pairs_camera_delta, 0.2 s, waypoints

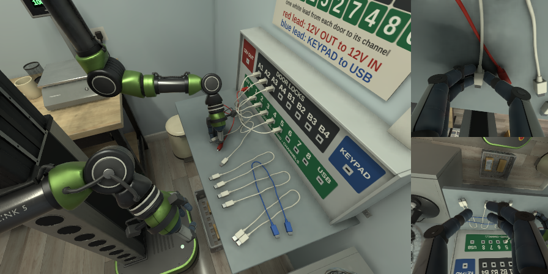R -43 197 478, 37 44 82, -49 -65 58, 23, tips 0 -21 145, 12 19 146, -12 20 147. L 44 6 828, 0 64 77, 37 72 -59, 11, tips 0 13 144, 12 -14 146, -12 -15 146. Base. Camera 657, -5 -64 -76

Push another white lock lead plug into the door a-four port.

R: position x=+0 y=+0 z=+0 rotation rx=+0.1 ry=-0.4 rz=-0.7 grip=-1 thumb thumb_x=+0 thumb_y=+1 thumb_z=+0 index index_x=+0 index_y=+0 index_z=+0 middle middle_x=+0 middle_y=+0 middle_z=-1 | L: position x=+4 y=-48 z=-57 rotation rx=+3.6 ry=+12.2 rz=-5.6 grip=-11 thumb thumb_x=+0 thumb_y=-15 thumb_z=-7 index index_x=+0 index_y=+11 index_z=-4 middle middle_x=+0 middle_y=+11 middle_z=-4 | base forward=+0 left=+0 turn_left=+0.0
